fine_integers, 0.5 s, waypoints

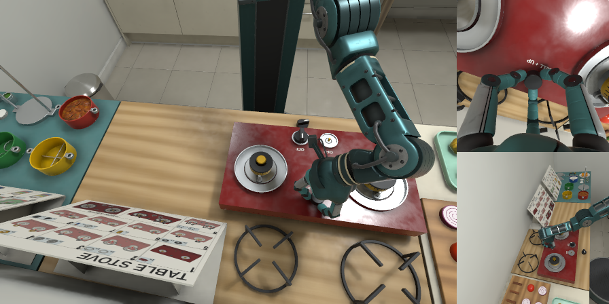R 607 10 77, 0 -1 -100, 31 95 -1, 29, tips 0 -22 152, 20 12 153, -20 11 152. Base. Camera 789 -173 654, -50 -4 -87, 7 99 -8
60730,997,7700,4978,31018,-84,2863,0,-2183,15230,2000,1155,15294,-1985,1146,15213,0,0,0

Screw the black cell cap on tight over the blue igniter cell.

60823,1036,7668,-4037,31167,-38,3422,0,-2518,15144,2258,1288,15183,-2148,1225,15112,0,0,3
